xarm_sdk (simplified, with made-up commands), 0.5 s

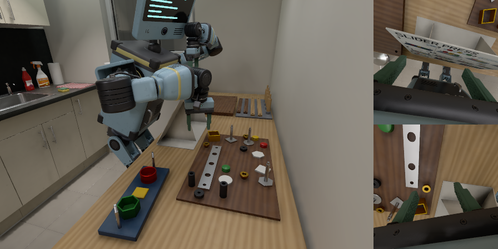R 401 -272 139, -3 9 -100, -93 -37 0, 69. L 289 76 312, 0 0 -100, 0 -100 0, 110. Base. Camera 583 -1018 478, -28 88 -39, 96 29 -3
right.set_servo_cartesian([401.3, -271.8, 138.6, -179.9, 5.6, -68.4])
right.set_gripper_position(535)
left.set_servo_cartesian([289.2, 76.2, 312.2, -180.0, -0.1, 0.0])
left.set_gripper_position(850)
base.move(0.0, 0.0, 0.0)

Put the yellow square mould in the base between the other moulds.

right.set_servo_cartesian([437.3, -155.7, 130.8, -179.5, 10.7, -63.3])
left.set_servo_cartesian([289.0, 76.2, 312.3, -180.0, -0.1, 0.0])
